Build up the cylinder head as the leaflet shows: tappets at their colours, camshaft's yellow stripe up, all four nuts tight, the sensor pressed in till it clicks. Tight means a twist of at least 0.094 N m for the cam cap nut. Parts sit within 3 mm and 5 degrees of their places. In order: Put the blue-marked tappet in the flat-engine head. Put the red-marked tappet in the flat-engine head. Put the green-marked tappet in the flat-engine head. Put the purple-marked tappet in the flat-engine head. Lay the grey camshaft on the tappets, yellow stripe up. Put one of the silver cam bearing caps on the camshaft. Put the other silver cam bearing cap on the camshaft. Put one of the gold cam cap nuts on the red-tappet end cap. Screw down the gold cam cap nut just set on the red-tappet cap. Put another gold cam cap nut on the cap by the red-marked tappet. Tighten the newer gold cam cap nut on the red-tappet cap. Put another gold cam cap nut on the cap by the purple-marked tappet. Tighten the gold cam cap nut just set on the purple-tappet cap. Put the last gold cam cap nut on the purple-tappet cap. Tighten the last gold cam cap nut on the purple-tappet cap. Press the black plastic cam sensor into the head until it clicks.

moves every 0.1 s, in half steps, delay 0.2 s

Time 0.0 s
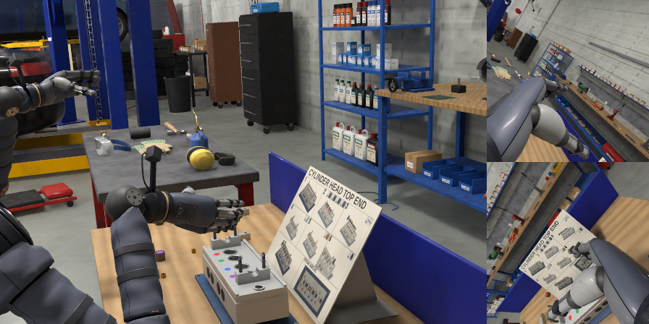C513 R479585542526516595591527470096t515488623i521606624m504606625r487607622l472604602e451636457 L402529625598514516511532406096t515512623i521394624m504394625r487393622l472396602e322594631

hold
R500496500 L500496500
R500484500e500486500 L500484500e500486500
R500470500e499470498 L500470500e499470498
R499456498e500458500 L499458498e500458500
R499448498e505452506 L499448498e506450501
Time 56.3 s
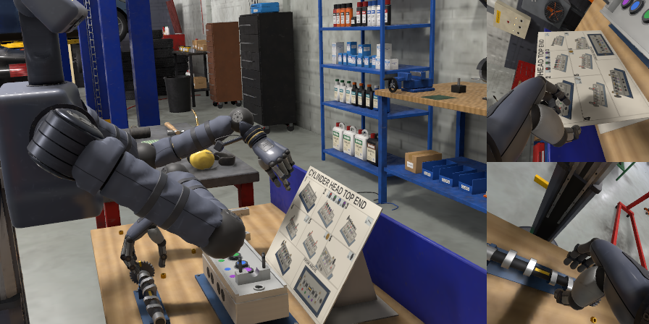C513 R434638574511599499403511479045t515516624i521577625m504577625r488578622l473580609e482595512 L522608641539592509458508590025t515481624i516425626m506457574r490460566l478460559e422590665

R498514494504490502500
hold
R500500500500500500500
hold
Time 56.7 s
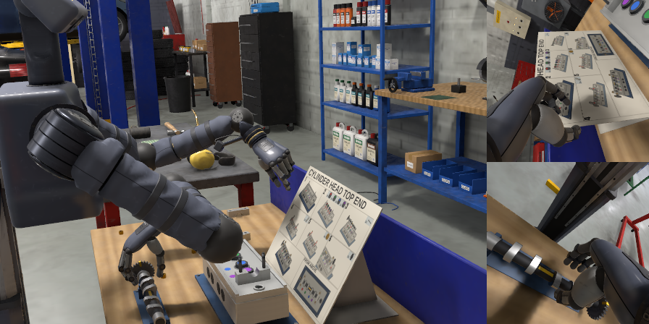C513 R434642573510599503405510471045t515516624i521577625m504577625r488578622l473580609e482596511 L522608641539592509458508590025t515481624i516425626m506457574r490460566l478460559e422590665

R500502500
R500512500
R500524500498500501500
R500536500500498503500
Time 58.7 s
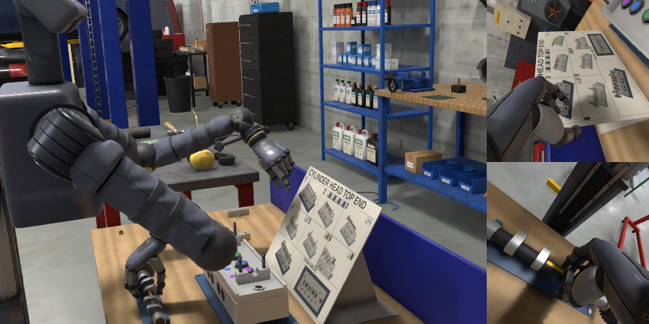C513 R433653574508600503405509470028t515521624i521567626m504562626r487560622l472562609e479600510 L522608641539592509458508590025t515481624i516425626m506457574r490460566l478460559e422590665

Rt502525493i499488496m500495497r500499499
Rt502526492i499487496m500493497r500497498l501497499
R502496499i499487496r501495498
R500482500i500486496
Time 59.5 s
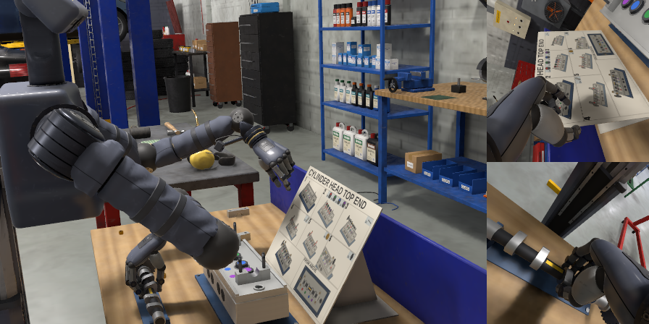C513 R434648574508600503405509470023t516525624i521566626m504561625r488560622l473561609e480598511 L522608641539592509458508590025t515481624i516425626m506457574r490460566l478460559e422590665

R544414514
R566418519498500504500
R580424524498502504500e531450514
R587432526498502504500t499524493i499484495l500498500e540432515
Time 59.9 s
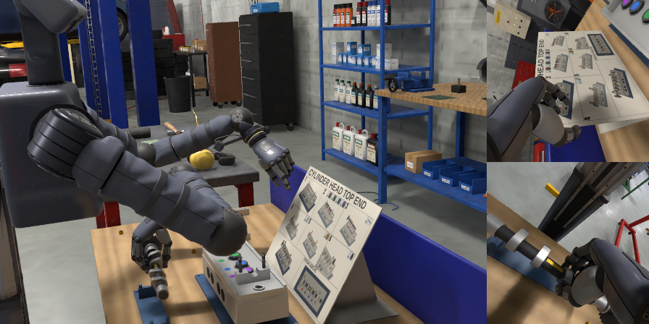C513 R443632576506600502405506470023t517525624i521566626m504561625r488560622l473561609e486591513 L522608641539592509458508590025t515481624i516425626m506457574r490460566l478460559e422590665

R591440528498500504500e538426516
R595446530e533422520
R596452529500500503500e526428523
R596458529500500503500e521426527
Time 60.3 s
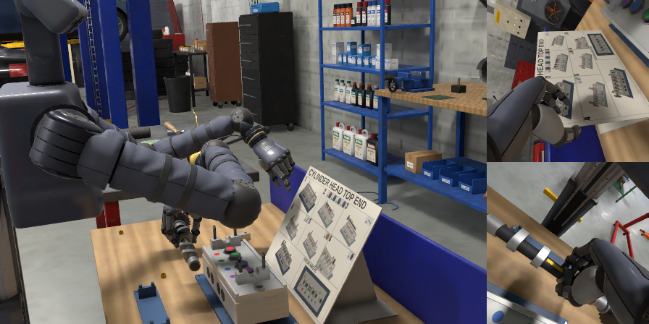C513 R462620582503600501405503470023t517525624i521566626m504561625r488560622l473561609e493577516 L522608641539592509458508590025t515481624i516425626m506457574r490460566l478460559e422590665

R593464528498500501500e512438531
R581472523498502501500t498524492e505454532
R562484517e502462529
R537504512e500476520
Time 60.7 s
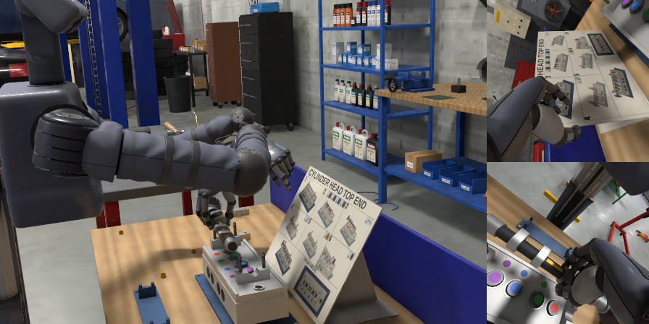C513 R482614588500600500404500471023t516525624i521566626m504561625r488560622l473561609e495565522 L522609641539592509458508590025t515481624i516425626m506457574r490460566l478460559e422590665

R517516505t497524492m501496499e498496514
R502512499e498506504
hold
hold
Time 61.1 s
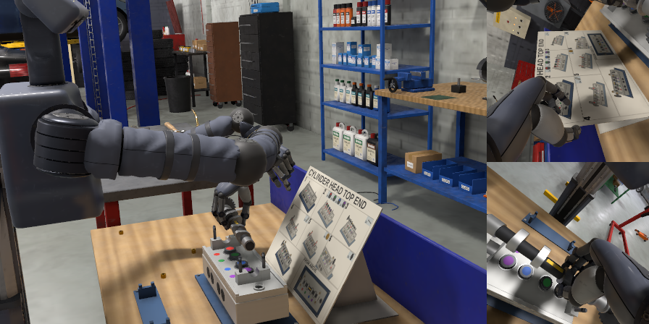C513 R487618590500600500404500471023t516525624i521566626m504561625r488560622l472561610e495563525 L522608641539592509458508590025t515481624i516425626m506457574r490460566l478460559e422590665

hold
hold
hold
hold
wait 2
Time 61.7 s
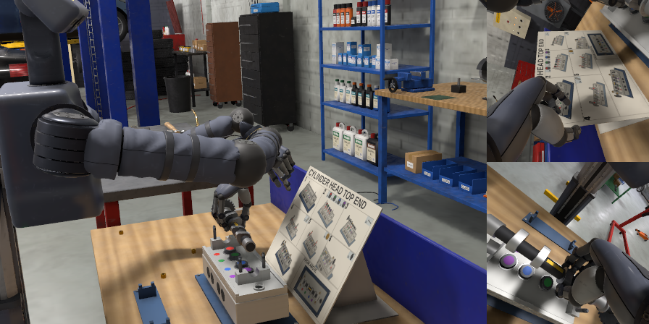C513 R487617590500600500404500471023t516525624i521566626m504561625r488560622l472561610e495563525 L522609641539592509458508590025t515481624i516425626m506457574r490460566l478460559e422590665

R496492498498496501500
R494494499500492503500
R493500501500492503500
R496504501500494503500
R497514500
R497522500e497508505
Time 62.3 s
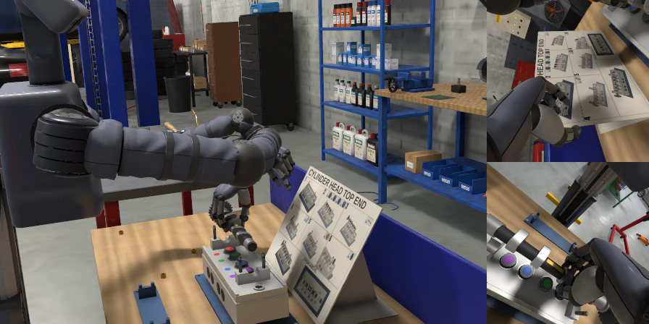C513 R486619590498600499406498467023t516525624i521566626m504561625r488560622l472561610e494564527 L522609641539592509458508590025t515481624i516425626m506457574r490460566l478460559e422590665

R497526500e497510505
R499522498e498510507
R497510500t496524492m500497498l501498499e498504501
Re501496502
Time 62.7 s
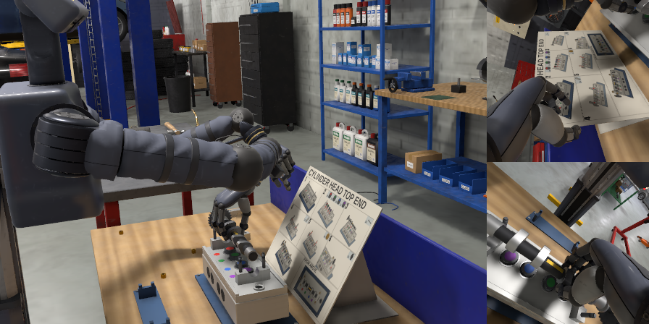C513 R486625590497600499406497466023t516525624i521566626m504561625r488560622l472561610e493567528 L522609641538592509458508590025t515481624i516425626m506457574r490460566l478460559e422590665

hold
hold
R499492498
R502496499497500500500
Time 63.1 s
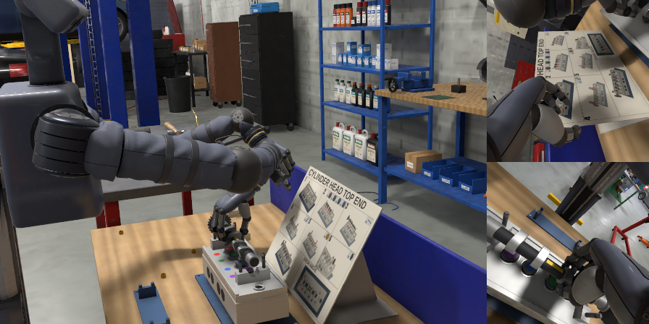C513 R486627590498600499406497466023t515525624i521566626m504561625r488560622l473561609e493567528 L522608641539592509458508590025t515481624i516425626m506457574r490460566l478460559e422590665

R499502498
R497506500
R499510498
R499510498
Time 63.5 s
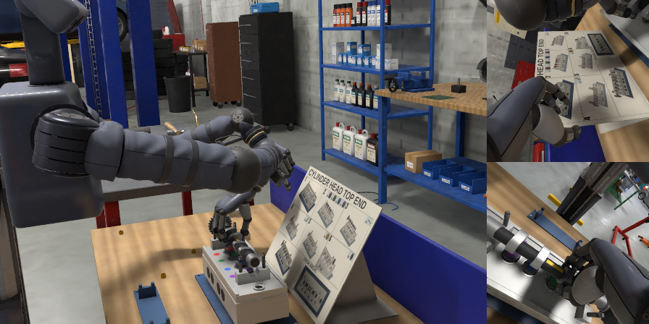C513 R486629590497600498406497466023t515525624i521566626m504561625r488560622l473561609e492568529 L522609641539592509458508590025t515481624i516425626m506457574r490460566l478460559e422590665

R499510498
R497514500t498518495i499488496m501497499r500497499l500498500
R497508500t499506499i500496499m500499500r500499500l500499500
R497500500t500499500i500501500m500501500r500501500l500501500
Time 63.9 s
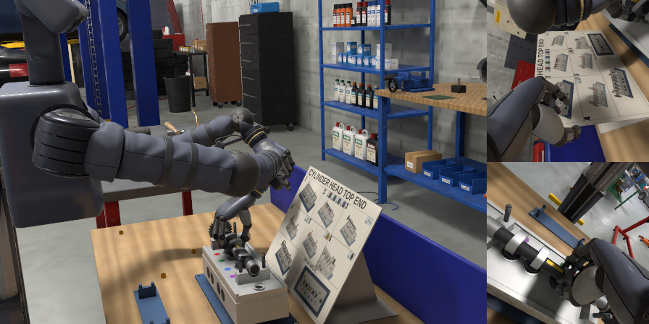C513 R487633590497600498406497466023t515525624i521566626m504561625r488560622l473561609e491570530 L522609641539592509458508590025t515481624i516425626m506457574r490460566l478460559e422590665

Rt499498500i500503500m500503500r500503500l500503500
Rt499498499i500504500m500505500r500504500
Rt499497499i500504500m500505500r500505500l500505500
Rt500491500i500509500m500514501r500513500l500512501
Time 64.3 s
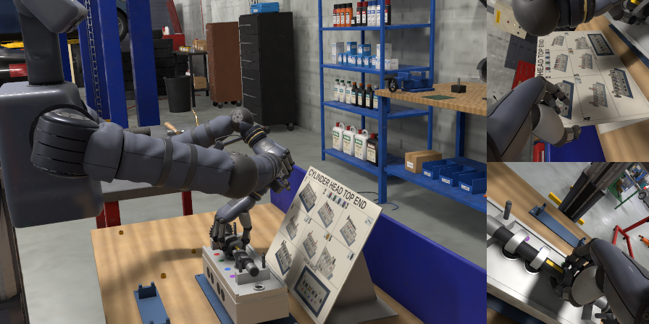C513 R486633590498600498406497466028t515522625i521568626m504562625r488562622l473563609e491570530 L522608641539592509458508590025t515481624i516425626m506457574r490460566l478460559e422590665

Rt500493500m500511500r500513500l500512500
Rt500497500l500511500
Rt500501500i500501500
Rt500502500
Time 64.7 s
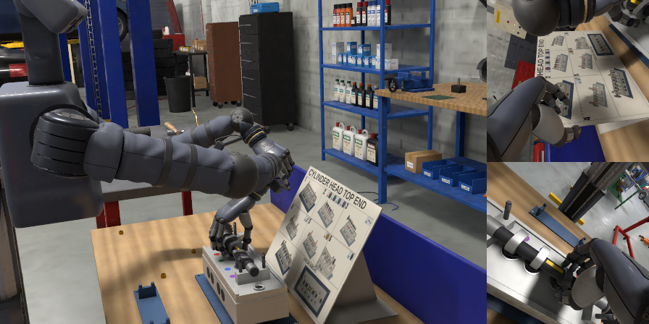C513 R486633590498600498406497466046t515515624i521577626m504575625r488576622l473576610e491570530 L522608641539592509458508590025t515481624i516425626m506457574r490460566l478460559e422590665

hold
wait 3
R503500500
hold
R500500500
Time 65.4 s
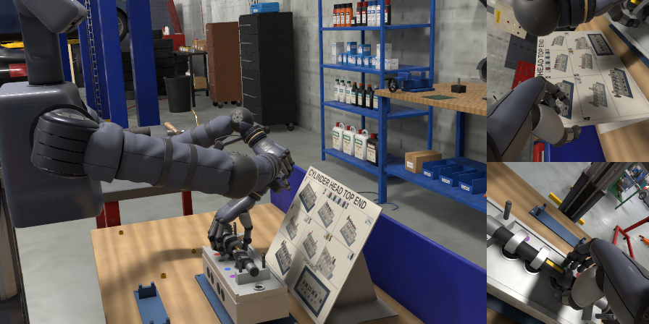C513 R487633590498600498406497466044t515517624i521576626m504576625r488577622l473578610e491570530 L522608641539592509458508590025t515481624i516425626m506457574r490460566l478460559e422590665

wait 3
Lt500503501i499496501
Lt500513502i499486501
Lt500523501i499479500
Lt500527498i500477498
Li501482497
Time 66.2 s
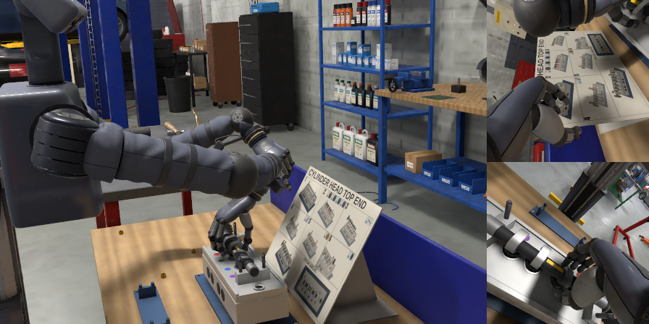C513 R486633590498600498406497466044t515517624i521576626m504576625r488577622l473578610e491570530 L522608641539592509458508590037t515488626i515416627m506457574r490460566l478460559e422590665

hold
Lt500504499
hold
R500496500 L498500501t500497501i499502501
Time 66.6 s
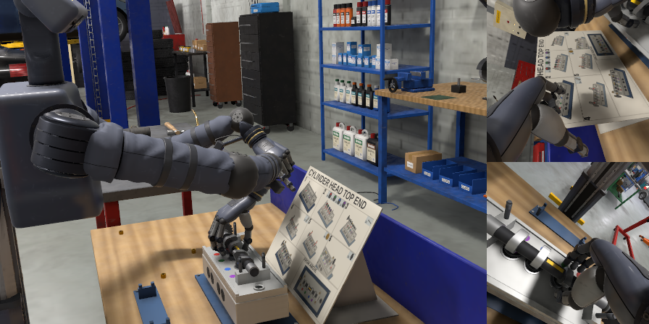C513 R486633590498600498406497466044t515517624i521576626m504576625r488577622l473578610e491570530 L522608641539592509458508590070t515511623i516396624m506457574r490460566l478460559e422590665

R500478500 L493498508500494503500t500495502i499505502
R500456500500502500500 L485496517498488507500t500497501i499502501
R502432499503510500500e517468474 L475500530496480508500
R503412498506520501500e524460463 L468506538496474511500
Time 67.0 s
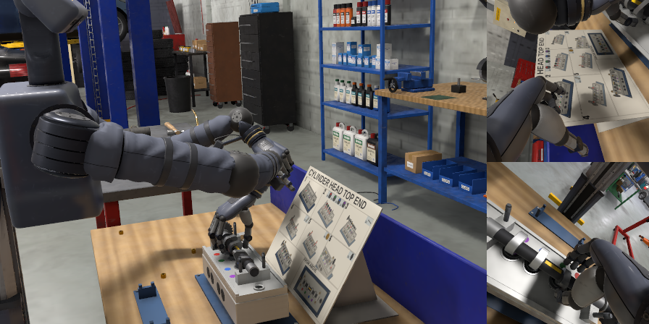C513 R487629590498600498406497466044t515517624i521576626m504576625r488577622l473578610e492569529 L520608642536593510454508589065t515508624i515400625m506457574r490460566l478460559e421590666

R508400497511528501500e527458453 L465514540493468513500
R515396496513532500500 L467518542491466515500
R522402496513536500500 L468520540491466512500
R528412496513536500500 L470518536491466512500
